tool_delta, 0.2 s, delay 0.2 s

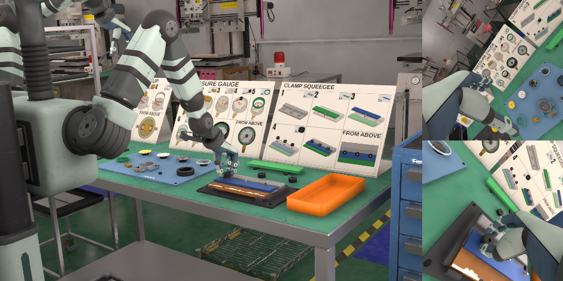R 18 447 1407, 0 100 0, 74 0 67, 18, tips 13 25 104, 20 54 105, 5 56 105, -8 36 47. L -289 79 1608, 0 100 0, -64 0 -77, 81, tips 13 10 103, 18 -89 104, 3 -89 105, -11 -90 102. Base. Camera 1298, -1 24 97, 100 6 0

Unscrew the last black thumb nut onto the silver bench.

R499500501500501404485t500517495i499494498m500491497r500500500 L501500500 B500500500
